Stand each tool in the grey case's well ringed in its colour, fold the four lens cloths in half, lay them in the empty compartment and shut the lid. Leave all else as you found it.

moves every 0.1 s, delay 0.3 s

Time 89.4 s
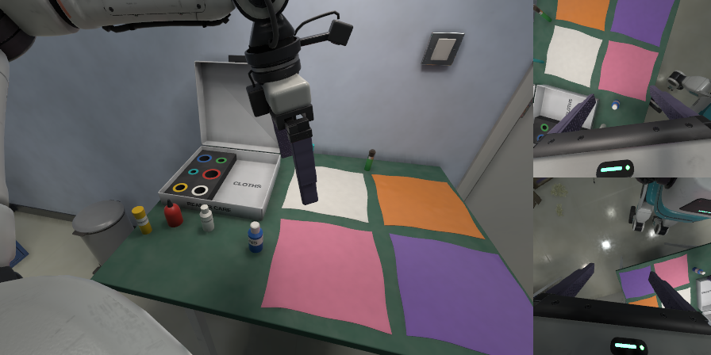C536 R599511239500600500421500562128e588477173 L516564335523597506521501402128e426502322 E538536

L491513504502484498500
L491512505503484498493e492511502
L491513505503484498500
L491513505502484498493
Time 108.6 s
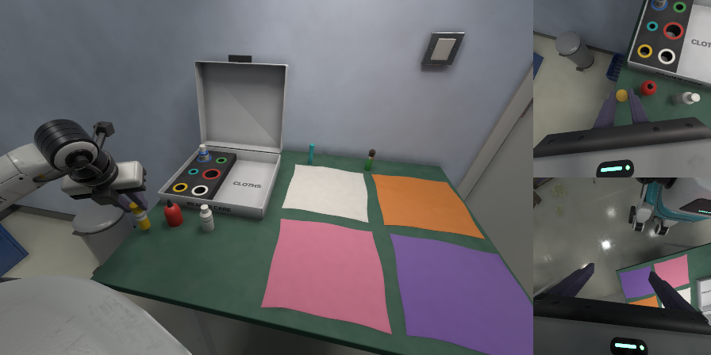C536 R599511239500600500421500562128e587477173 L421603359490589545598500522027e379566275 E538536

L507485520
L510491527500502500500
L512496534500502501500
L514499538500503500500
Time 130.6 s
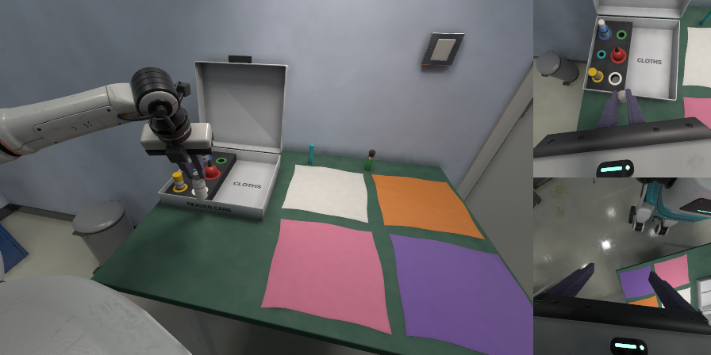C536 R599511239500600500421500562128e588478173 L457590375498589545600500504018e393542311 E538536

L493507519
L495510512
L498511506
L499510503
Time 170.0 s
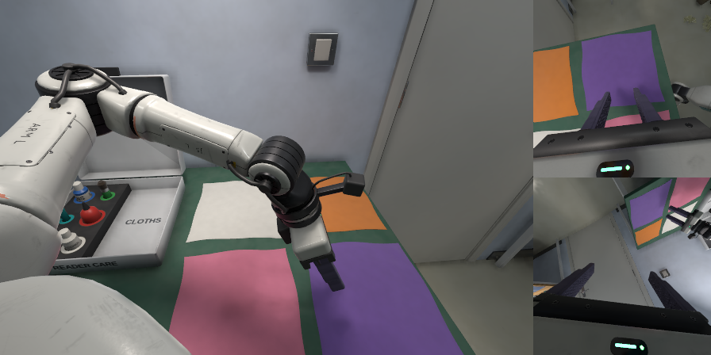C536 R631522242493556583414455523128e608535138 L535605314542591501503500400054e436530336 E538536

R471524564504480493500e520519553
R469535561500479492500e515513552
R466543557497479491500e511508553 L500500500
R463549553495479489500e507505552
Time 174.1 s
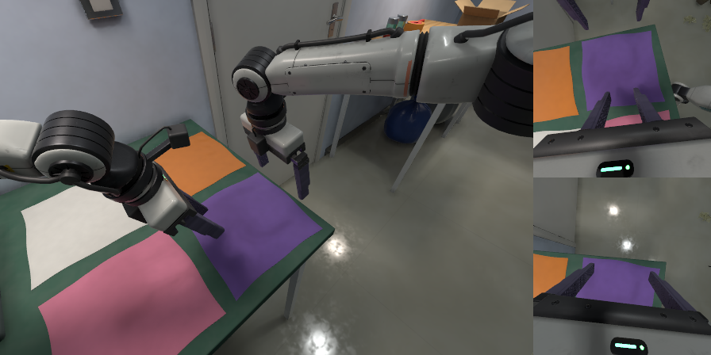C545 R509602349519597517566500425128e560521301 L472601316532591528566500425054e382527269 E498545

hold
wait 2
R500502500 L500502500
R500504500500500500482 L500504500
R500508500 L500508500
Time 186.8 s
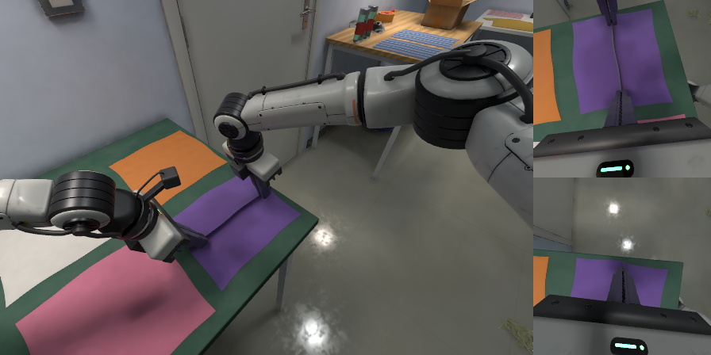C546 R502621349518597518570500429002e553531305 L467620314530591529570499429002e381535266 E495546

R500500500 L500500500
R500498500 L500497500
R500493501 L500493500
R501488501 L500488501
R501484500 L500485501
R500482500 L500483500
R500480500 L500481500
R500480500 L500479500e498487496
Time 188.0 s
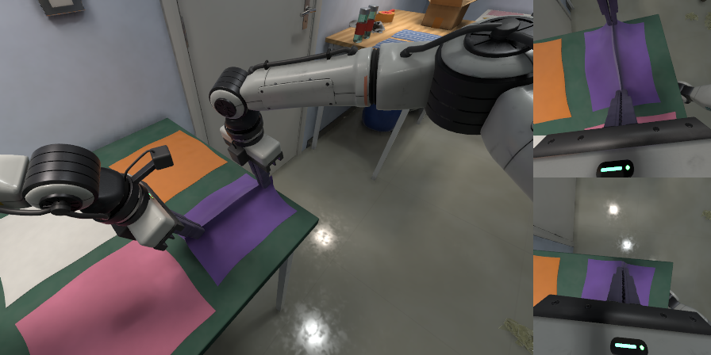C546 R502610349518597518570500429002e555525305 L467609314531591529570499429002e380530264 E495546

R500477500 L500477500
R500478500 L500478500
R501478500 L500478500
R500478500 L500478500
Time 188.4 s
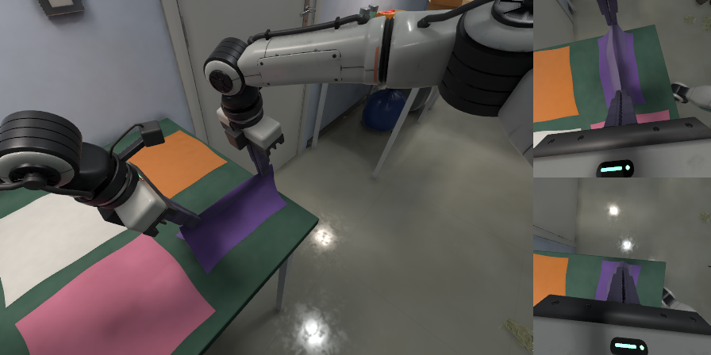C546 R502600349518597518570500429002e555520304 L467599314530591529570499429002e380525262 E495546

R500478501 L500478501
R500479500e498488496 L500479500
R500480500 L500479500
R500480500 L500480500
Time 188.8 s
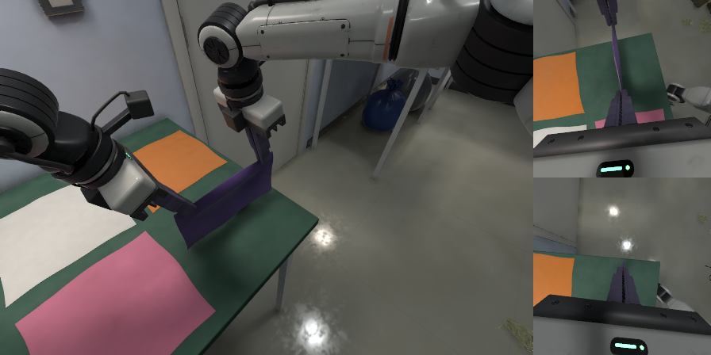C546 R502590349518597518570500429002e556516303 L467589314531591529570499429002e380522261 E495546

R500481500 L500482500e502490498
R500484500 L500485500
R500489500 L500489500
R500494501 L500493500
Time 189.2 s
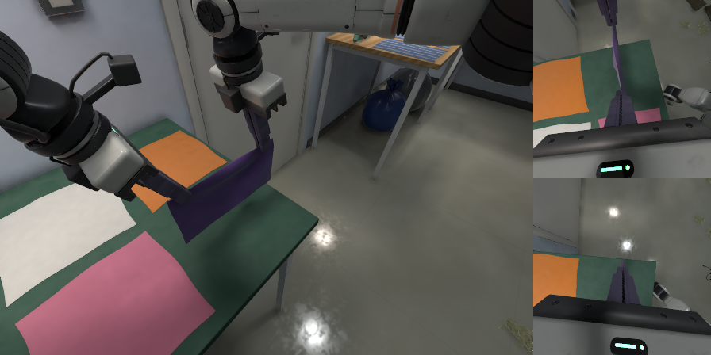C546 R502581349518597518570500429002e556511301 L467580314531591529570499429002e380519260 E495546

R500497501
R500499500
hold
hold
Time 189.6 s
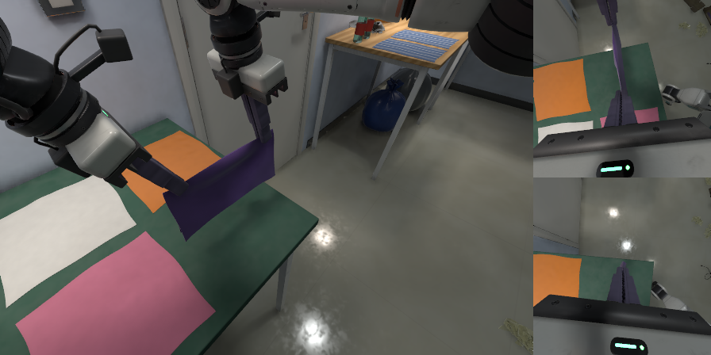C546 R502576349518597518570500429002e555509300 L467575314530591529570499429002e380516259 E495546

L500500500
hold
hold
hold
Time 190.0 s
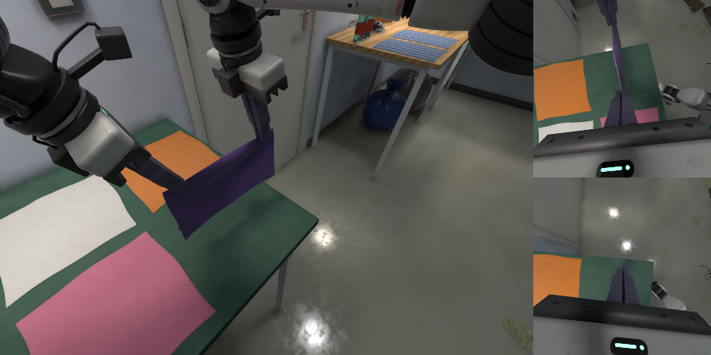C546 R502575349518597518570500429002e555509300 L467575314530591529570499429002e380516259 E495546

hold
hold
hold
hold
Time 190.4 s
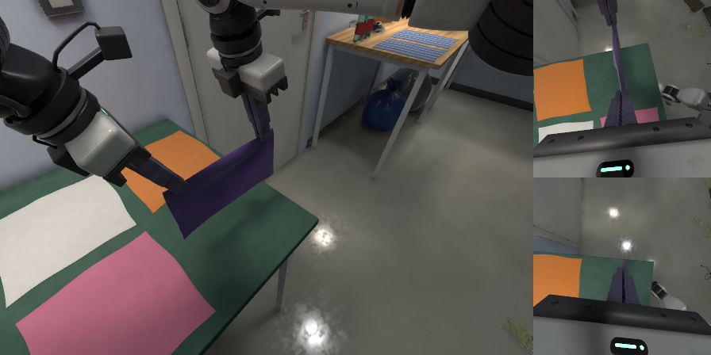C546 R502575349518597518570500429002e555509300 L467575314530591529570499429002e380516259 E495546

hold
hold
hold
hold
hold
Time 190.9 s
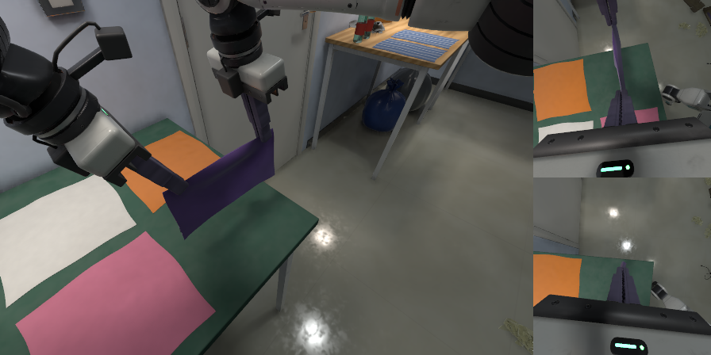C546 R502575349518597518570500429002e555509300 L467575314530591529570499429002e380516259 E495546

B500500502
B500500508
B500500515
B500500523
R499500500 B500500530
L499500500 B500500538
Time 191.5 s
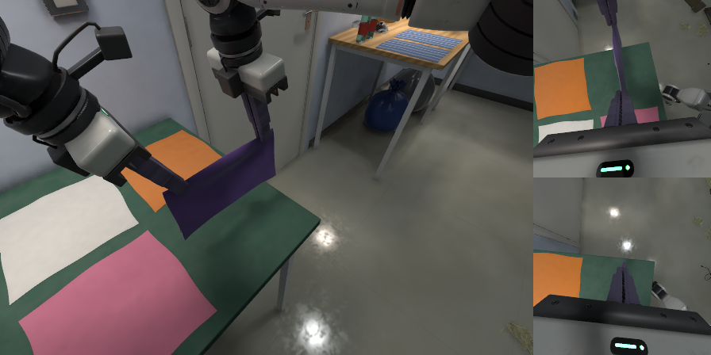C546 R502575349518597518570500429002e556509300 L467575314530591529570499429002e380516260 E495546

B500500544
R499500500501499500500 B500500550
B500500556
L499500499 B500500562
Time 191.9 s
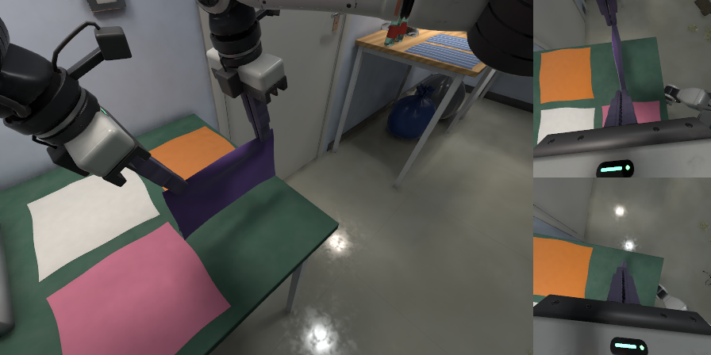C546 R502575349518597518570500429002e556509299 L467575314530591529570499429002e381516261 E495546

B500500567
B500500571
L500500500500499501500 B500500574
B500500577
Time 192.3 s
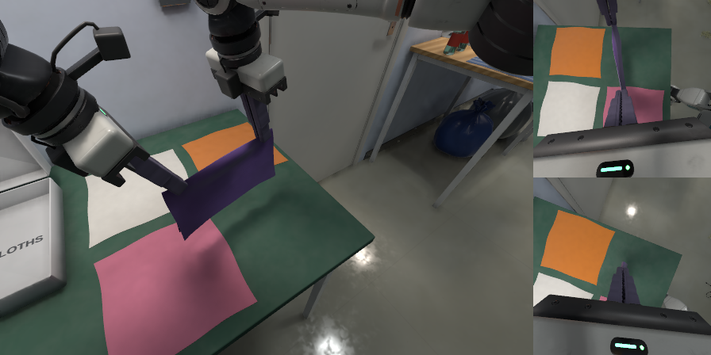C546 R502575349518597518571500429002e557509299 L467575314531591529570499429002e381516262 E495546

R499500500 B500500580
B500500582
B500500583
B500500583
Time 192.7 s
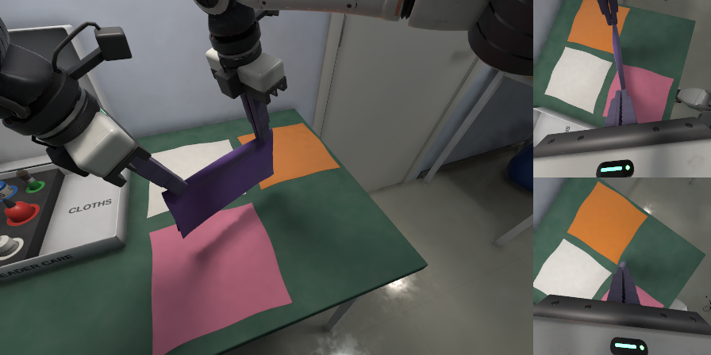C546 R502575349518597518571500429002e558509298 L467575314530591530571500429002e382516263 E495546

B500500582
B500500581
L500500500500500500500 B500500579
B500500577
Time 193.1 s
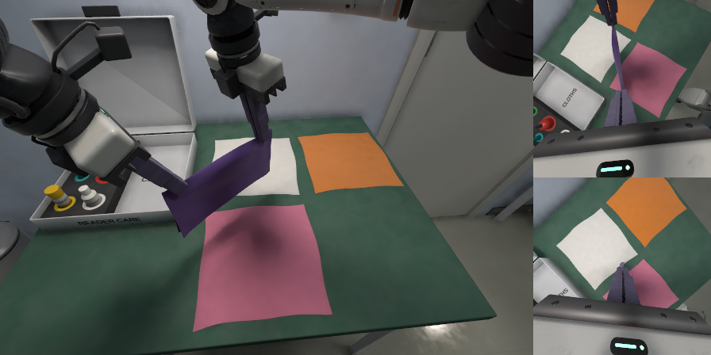C546 R501575349518597518571500429002e557509298 L467575314530591530571500429002e382516263 E495546

B500500573
B500500569
R501500500 B500500565
B500500560
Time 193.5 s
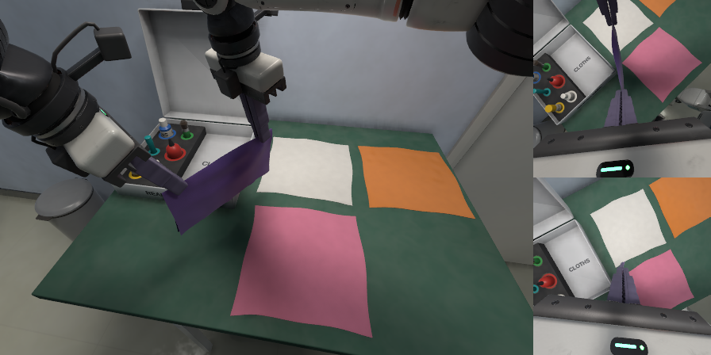C546 R501575349518597518571500429002e557509299 L467575314530591530571500429002e382516262 E495546

B500500555
B500500548
B500500542
R501500500 L501500500 B500500535
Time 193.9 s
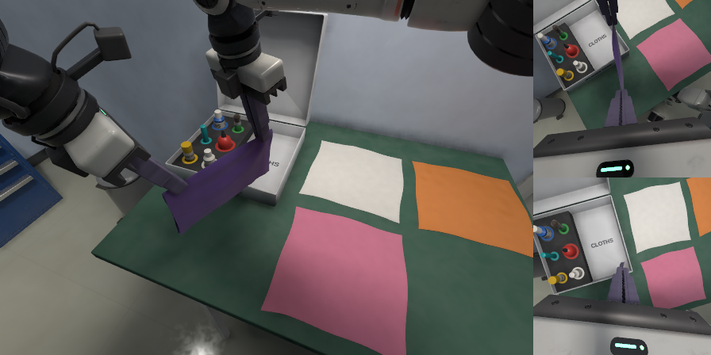C546 R502575349518597518571500429002e557509299 L467575314530591530571500429002e381516262 E495546

B500500528
B500500520
R501500500 B500500513
L501500500
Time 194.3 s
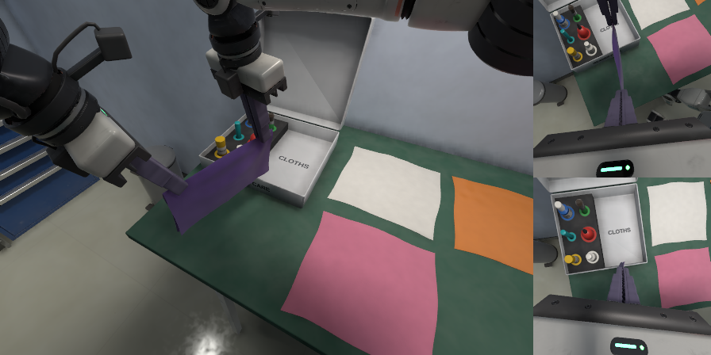C546 R502575349518597519571500429002e556509300 L467575314530591530571500429002e381516260 E495546

hold
R501500501
hold
R500500500
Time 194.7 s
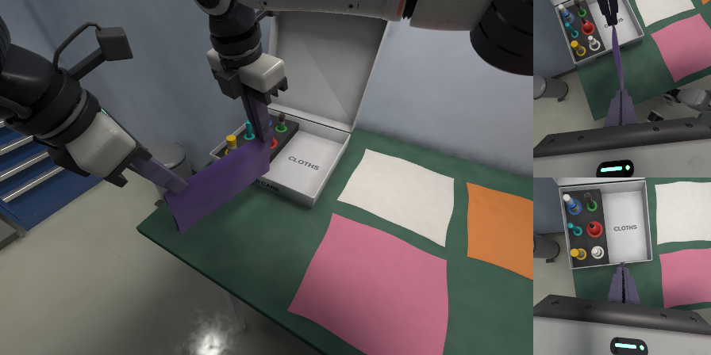C546 R502575349518597519571500429002e555509300 L467575314530591530571500429002e380516259 E495546

hold
hold
hold
hold
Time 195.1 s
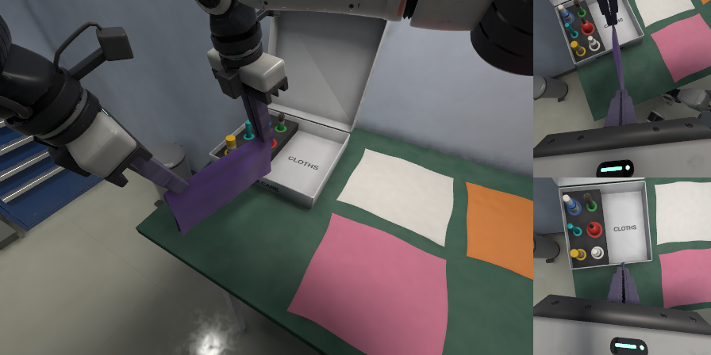C546 R502575349518597519571500429002e556509300 L467575314530591530571500429002e381516259 E495546

hold
hold
hold
hold
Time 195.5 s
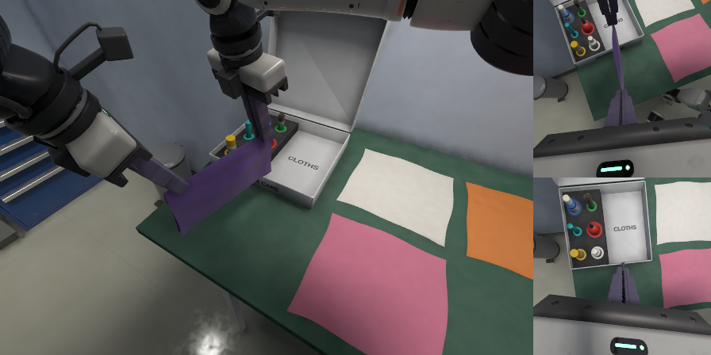C546 R502575349518597519571500429002e556509300 L467575314530591530571500429002e380516259 E495546

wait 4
R503500502 L503500501
R506500504500499500500 L507500503500499500500
R512500507 L514500506
R517500509501498500500 L519500508500498500500
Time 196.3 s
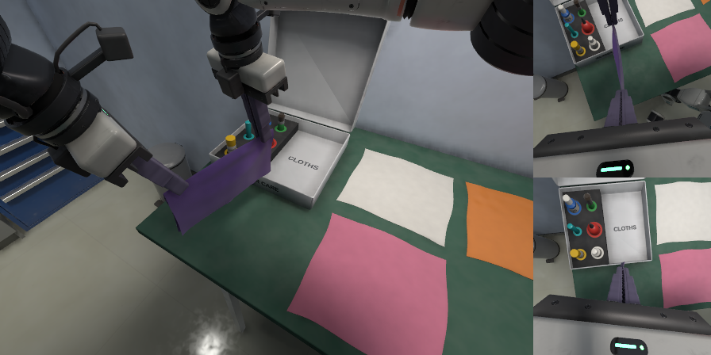C546 R502575349518597519571500429002e556509300 L467575314530591530571500429002e381516259 E495546

R522500512501497500500 L524500510500497500500
R525500514 L528499511
R525500514500498500500 L529499511501498500500
R525500514501497500500e518499499 L528500511501497499500
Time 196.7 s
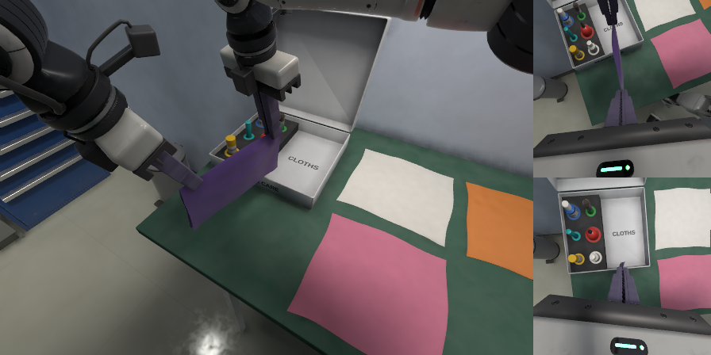C546 R508575352517596520572501431002e560509301 L474575317529591530572500431002e385514264 E495546

R525500514501497500500e518498498 L528500511501497499500
R525499514501497500500 L529500511500497499500
R526500515501497500500 L529500512500497500500e528492516
R525500514501498500500 L528500512501498500500e529493514
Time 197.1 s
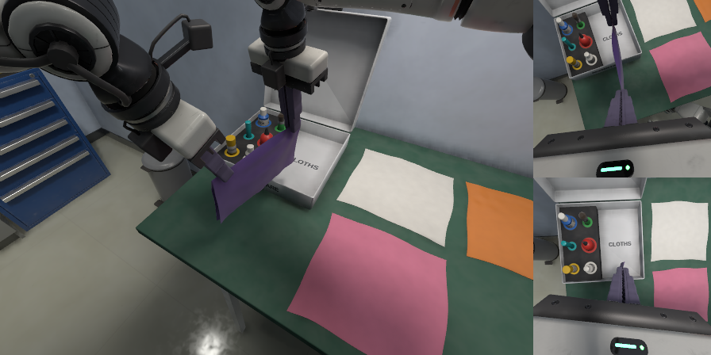C546 R519575359516596521575502434002e568510301 L486575322528591532575500434002e396511274 E495546

R525500514501498500500 L528499511501498500500e528495513
R525500514501497500500 L528500511501497499500e527497512
R525500514501497500500 L529500511500497499500
R525500514501498500500 L529500511500497500500
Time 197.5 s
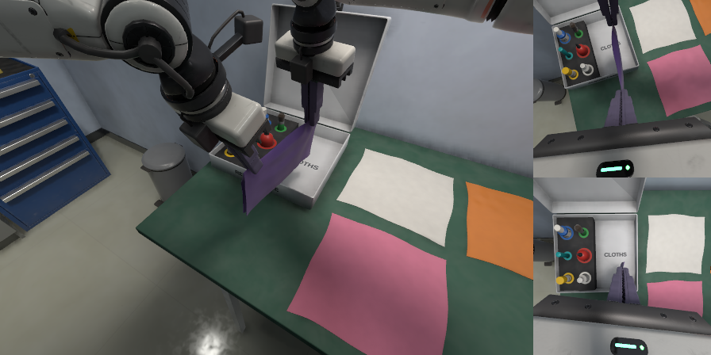C546 R530575365515596523577503436002e575511300 L499575327527591533577500436002e408508281 E495546

R525500515501498500500 L529499511501497500500
R525500515501497500500 L528499512501498499500
R525500514501497500500 L528500512501498499500
R525500514501498499500 L528500511501497499500
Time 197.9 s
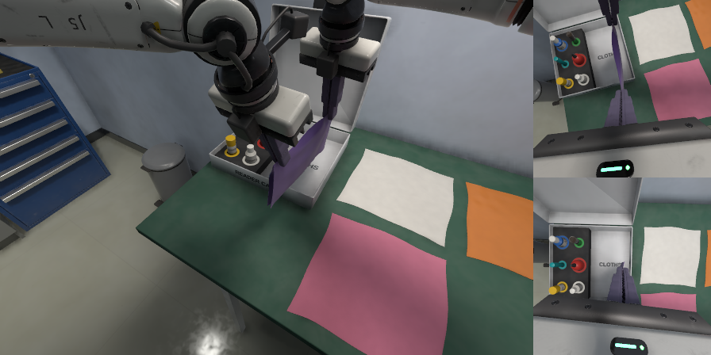C546 R541575371514596524580503440002e582512299 L512575332525591534580500440002e421507286 E495546

R524500514501498500500e507501498 L527501510500497500500
R523501513501497500500 L526502511500498500500
R521503513501497500500 L524503510501498499500
R518506512502498500500 L521505510501497499500
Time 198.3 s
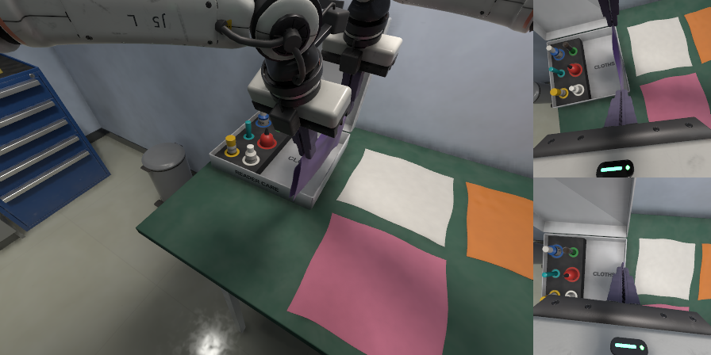C546 R552576377514596526582504443002e586515299 L524575337525590536582500443002e434508290 E495546

R516506512502498501500 L519506510
R515507511502498501500 L518507509500498500500
R513508511502498501500 L516508508500498500500
R511509509 L513509507501498500500
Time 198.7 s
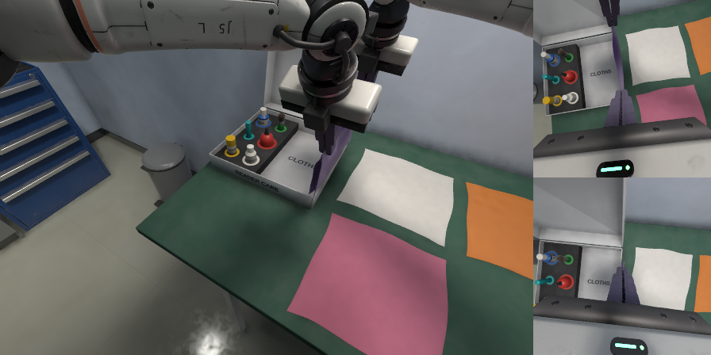C546 R561577382512595528584505446002e589516298 L534577341524590536584500446002e447510291 E495546

R507510506501499501500 L509510505
R504511504501499501500 L505512503500499500500
R501512502501499501500 L502512502
R499511501 L500510501
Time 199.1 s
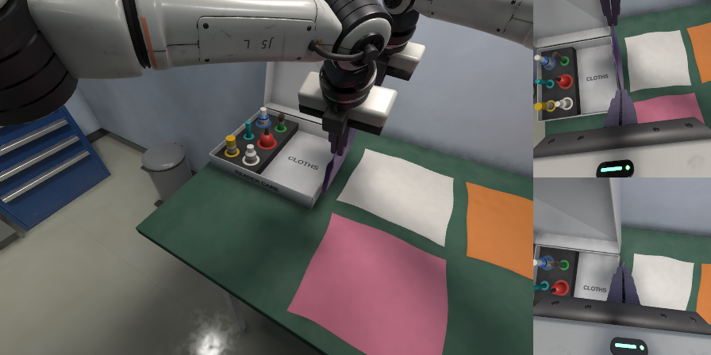C546 R566581387510595530585507448002e591519298 L541581344522590537586500448002e456514291 E495546

R499507500 L499507500
R500504500 L499504500
L500502500
R500501501
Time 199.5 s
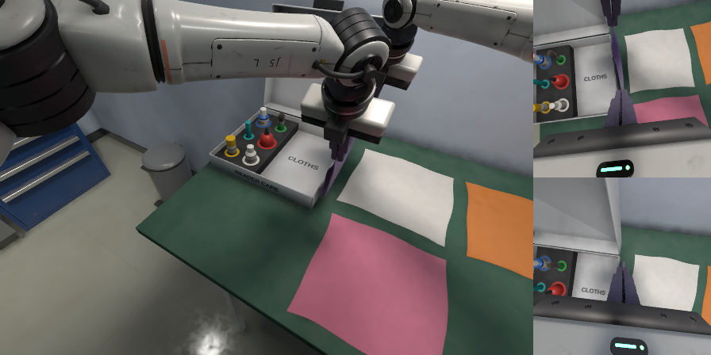C546 R567586387509595531586509449002e593522298 L542585345522590537586500449002e458517292 E495546

hold
hold
hold
hold
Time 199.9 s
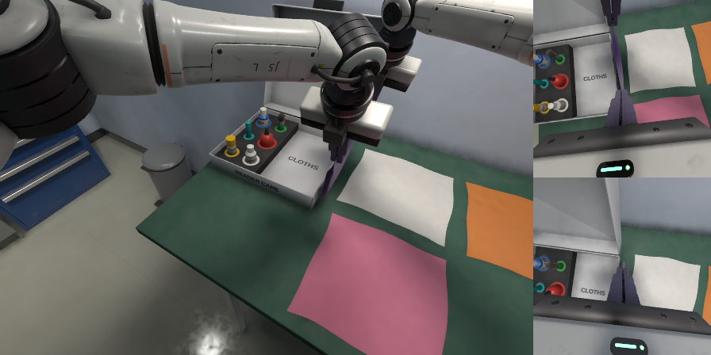C546 R567587388509595531586509449002e593523299 L542586345522590537586500449002e457517292 E495546

hold
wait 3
R498501501 L498501501
R496503502501500501500 L495503502
R492507504502500501500 L491507505
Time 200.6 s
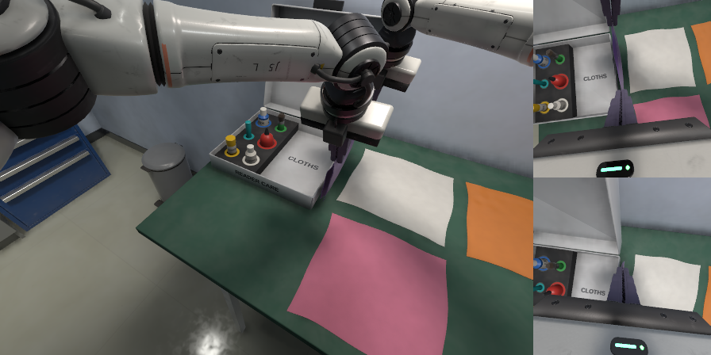C546 R567587388509595531586509449002e593523299 L542586345522590537586500449002e458517292 E495546

R489509507502500501500e493502503 L488509507501500499500
R485511509503500502500e491503505 L486512508
R484512510503500502500 L484513509
R484514510503500502500 L483513510
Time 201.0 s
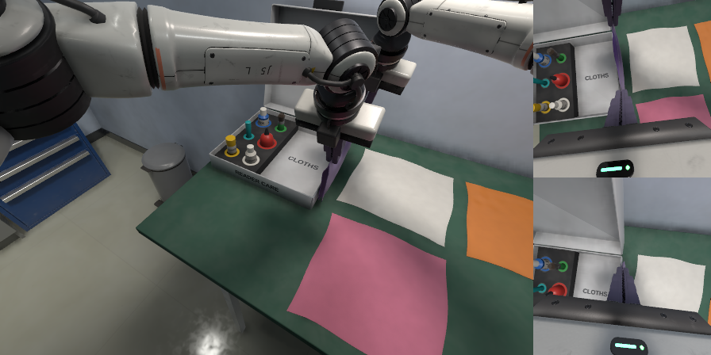C546 R564589389508594532585511449002e592523299 L539588347522590537586500449002e456518292 E495546

R483514510503500502500 L482514511501500500500
R482514510504500503500 L482515510
R483515511504501503500 L483515510
R482516511504500503500 L482516510
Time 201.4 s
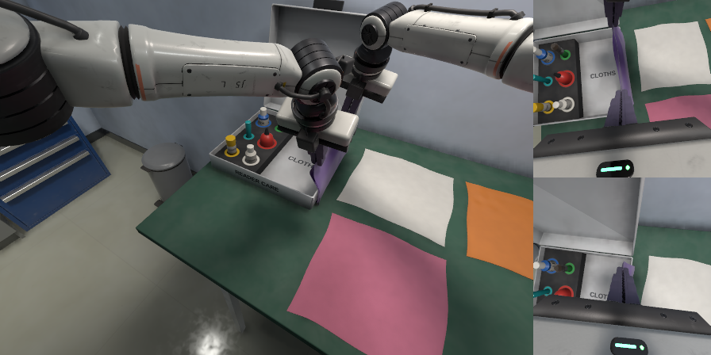C546 R557594393505593536585515449002e588526301 L532594351523589538586500449002e450521294 E495546

R482516511504500503500 L482516510501500500500
R483515510504500503500 L483515510
R484515509504500503500 L484516510
R485515509504501503500 L484515510500499499500
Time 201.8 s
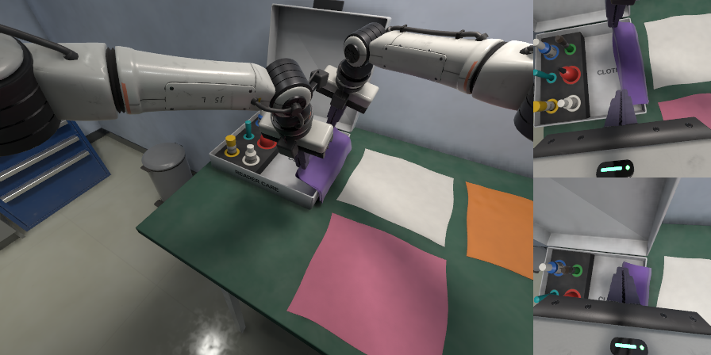C546 R550601398501591541584521450002e583531303 L524601356523589539586500449002e444524295 E495546

R486514508504501503500 L486514508e491505500
R488514507503500502500 L487513507
R489514507503500502500 L488513507
R489513507503500502500 L489513507
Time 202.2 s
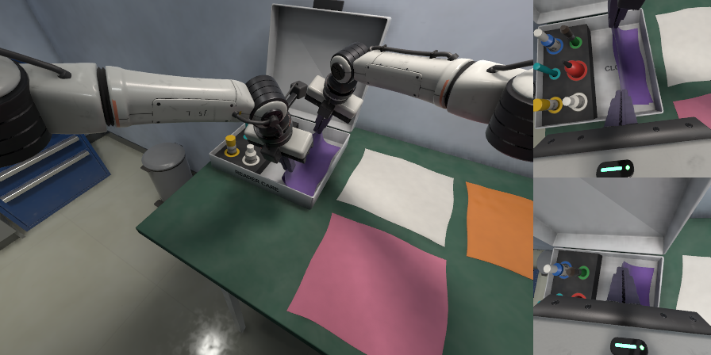C546 R543607402498589546582528451002e579536305 L517607360524589540586499449002e439528295 E495546

R489511507503500502500 L489512506
R491509506 L490509506
R492507505501501501500 L491507505
R492505504501501501500 L493505504
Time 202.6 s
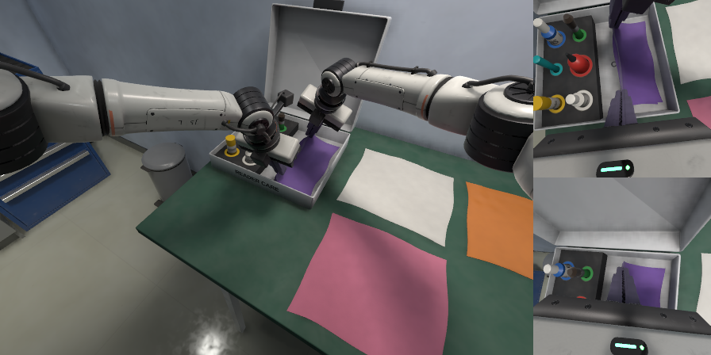C546 R538613405495587550582532452002e575540305 L512613363524589540586499449002e437531296 E495546

R494504503501500501500 L494504503
R496502503 L496502502
R498501502 L498501502
hold
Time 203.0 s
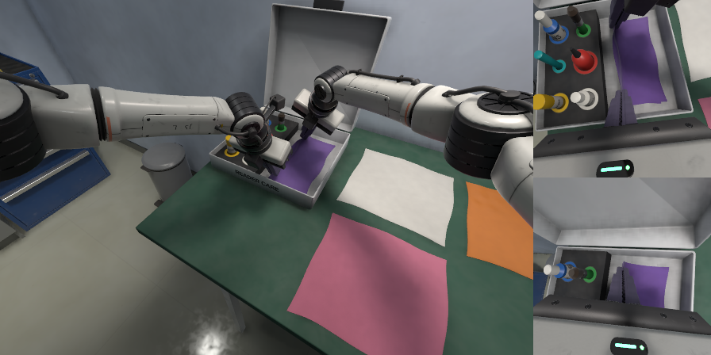C546 R534616407494586551581534452002e570543306 L509616365524589540586499449002e435533296 E495546

L500500500
hold
hold
R500500500500500500520 L499500500500500500520
hold
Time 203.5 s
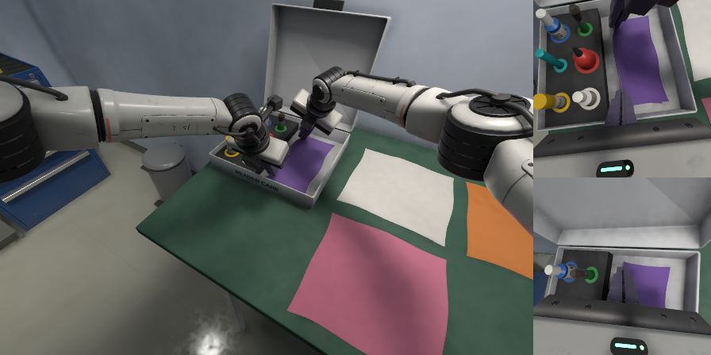C546 R533617407494586551581535452002e568544306 L508616365524589540586499449002e434534296 E495546

L500500500
hold
hold
hold
R500499500 L500498500
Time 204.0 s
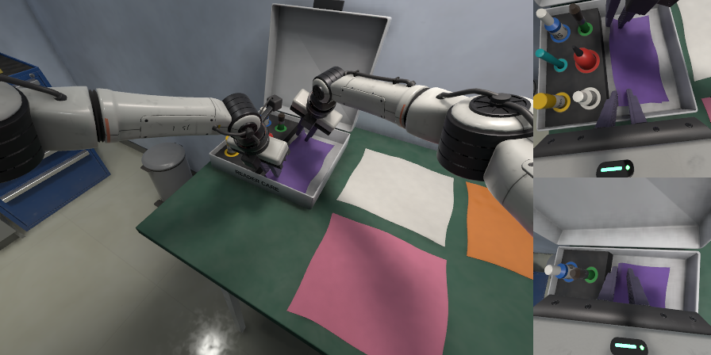C546 R533616407494586551581535452022e568544306 L508617365524589540586499449022e434534296 E495546

R500496500 L500495500
R499491500e498491502 L500491500
R499487500499500500500e497489501 L499487500
R499483500499500499500e498491500 L499484499
R499482499499500499500e499491501 L499483499
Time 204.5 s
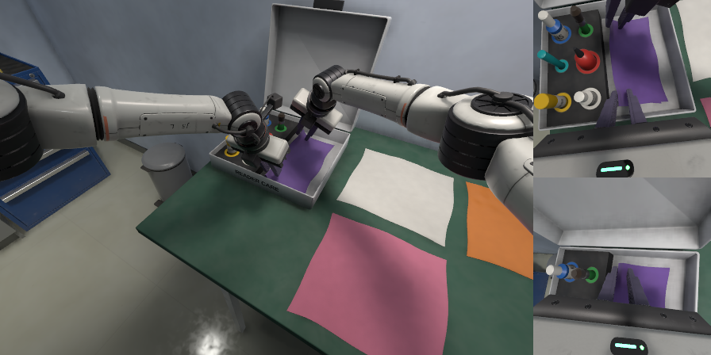C546 R533615407494586551581535452022e568544306 L508615365524589540586499449022e434534296 E495546

R499480500499500499500 L500480500
R500481499 L500481500500501500500
R502484495498501499500 L500483497500502500500
R506485490498503499500 L501485494500503500500
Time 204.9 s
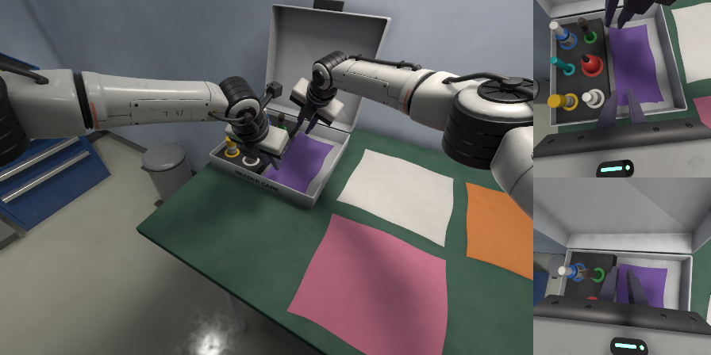C546 R533608407495586550581533452022e568540306 L507608365524588540586500449022e433530295 E495546

R510488480497507499500 L503488489500507500500
R516492471496510499500 L505492484500510500500
R520495463496512498500e531479492 L506495479500513500500
R523497458496514498500e530477490 L508496477500515500500
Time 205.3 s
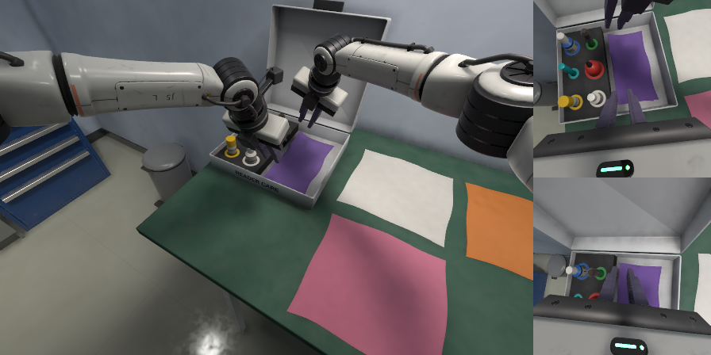C546 R534601404498588548580531448022e570535306 L508601363526588539584500446022e431526294 E495546

R524498455495515498500 L508497476500515500500
R524498455494515498500 L508498475500515500500
R524498455494515498500 L507498475500515500500
R524497455495516498500 L507497475499516500500
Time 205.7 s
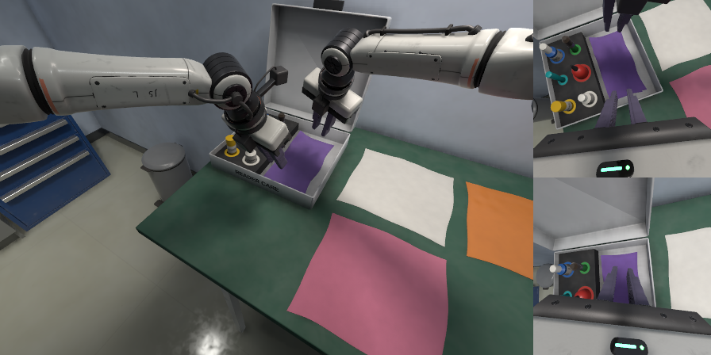C546 R543599388508590543569526432022e583525302 L511598354533588533571500430022e426525293 E495546

R524497455495516497500e518488489 L507498476499516500500
R523498455494515497500e516489489 L508498476500515500500
R522499455494515498500e516492489 L508498476500515500500
R520500455495516499504e516495489 L508500476499515500505
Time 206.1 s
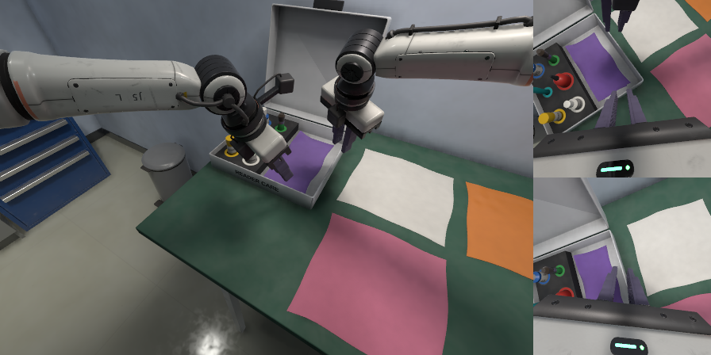C546 R553597368520592534552519417022e594520297 L514597343540588525553500415022e421525292 E495546

R517503455496516499500e515498490 L510502478499515500500
R515506454496516499509e515499490 L511505479500516500509
R513507454496516500500e512499491 L512507480500516499500
R511508454496516500505 L512508480500516499505
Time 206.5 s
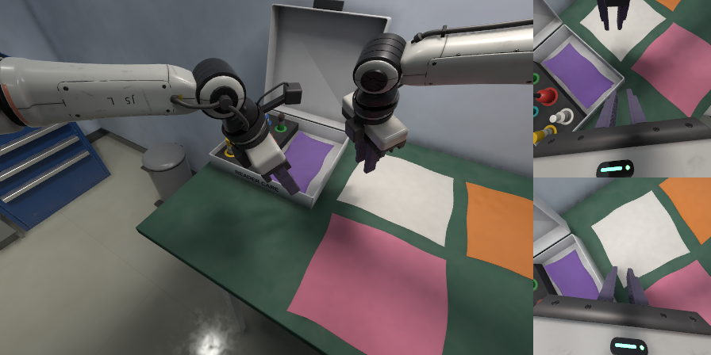C546 R562597348528593522532513406022e602516292 L517597333544588515532500405022e419527292 E495546

R510508454497516500500 L512508481500516499500
R510508455497516500504 L513508481499516499505
R509508455497516500500 L512508481499516500500
R509509454497516500505e513503489 L512508481500515499504
